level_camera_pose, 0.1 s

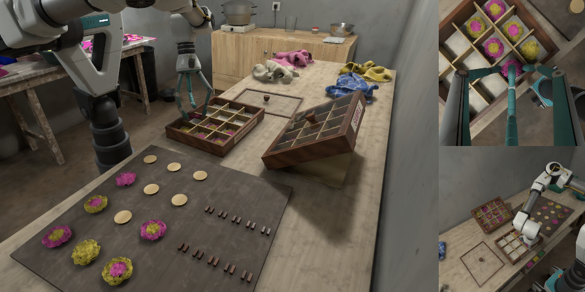R -96 425 837, 8 95 -30, -96 15 22, 55, tips 0 -34 200, 32 17 200, 27 -15 166. Base. Camera 472, -1 56 83, 100 1 0
R476606459508595470404515522055t500500500i500500500m500500500 B500500500

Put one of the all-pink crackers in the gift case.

R476609459508595470404515522039t500505499i494493499
